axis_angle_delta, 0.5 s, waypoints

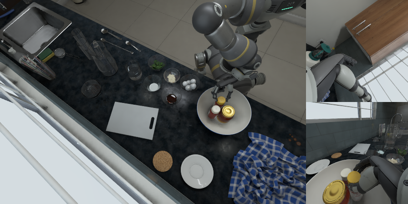R 475 -350 129, 68 -22 -70, -31 -95 0, 33, tips 13 16 104, 20 62 106, 5 61 105, -8 34 50, -18 33 45. L 523 -148 526, 39 -90 17, -92 -39 1, 81, tips 13 10 103, 18 -89 104, 3 -90 105, -11 -90 102, -24 -88 86. Camera 743 -630 877, -40 -5 -92, 16 98 -13

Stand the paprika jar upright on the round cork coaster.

right position: 0.2 -0.4 10.1; rotation: -0.03 0.01 -1.00 6.4; gripper: 1.5; thumb: 0.2 1.7 -0.4; index: -0.1 -1.0 -0.2; middle: 0.0 -1.0 -0.3; ring: 0.0 0.0 0.0; little: 0.0 0.0 -0.1
left position: -0.1 0.0 0.1; rotation: -0.74 0.65 -0.18 0.1
